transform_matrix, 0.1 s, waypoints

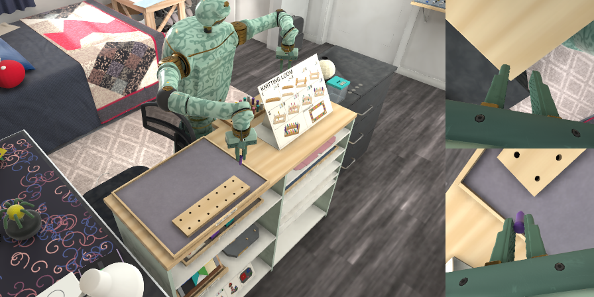R 593 -370 112, 1 -1 -100, -62 -79 0, 14. L 358 331 101, -1 0 -100, -86 -50 0, 28. Base. Camera 1181 -1167 1050, -48 56 -67, 77 64 -2
right matrix: 0.786 -0.618 0.014 0.593 -0.618 -0.786 -0.008 -0.370 0.016 -0.003 -1.000 0.112; gripper: 0.014
left matrix: 0.504 -0.864 -0.006 0.358 -0.864 -0.504 0.003 0.331 -0.006 0.004 -1.000 0.101; gripper: 0.028
base: 0.000 0.000 0.000

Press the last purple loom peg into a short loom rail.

right matrix: 0.785 -0.619 0.002 0.555 -0.619 -0.785 -0.001 -0.331 0.002 0.000 -1.000 0.111; gripper: 0.000
left matrix: 0.497 -0.868 -0.007 0.358 -0.868 -0.497 0.001 0.331 -0.005 0.006 -1.000 0.101
base: 0.000 0.000 0.001
